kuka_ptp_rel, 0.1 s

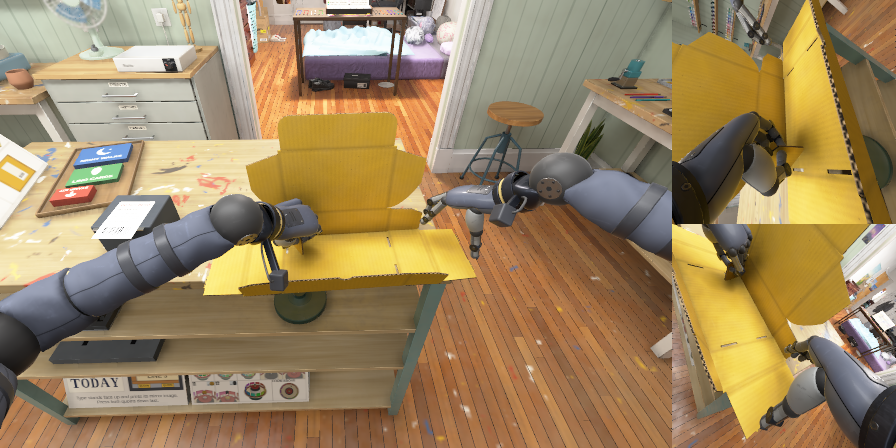R joints 78 61 -80 101 84 -50 1, 579 -235 66, 7 4 -100, 77 63 8, 96, tips 16 -12 123, 21 106 124, 3 106 125, -13 106 122, -28 104 102. L joints 61 35 -67 105 41 -60 -2, 599 70 33, 45 18 -88, -49 87 -7, 0, tips 16 -41 103, 19 -56 107, 6 -45 62, -10 -43 56, -22 -42 51. Torso joints 621. Base. Head -1 42. Camera 130 -1 500, 75 -1 -67, -2 -100 0

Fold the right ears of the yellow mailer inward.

R: PTP_REL {A1 -0.06, A2 -0.46, A3 -0.21, A4 0.30, A5 -4.04, A6 -0.46, A7 6.46}
R: GRIP(95.5)
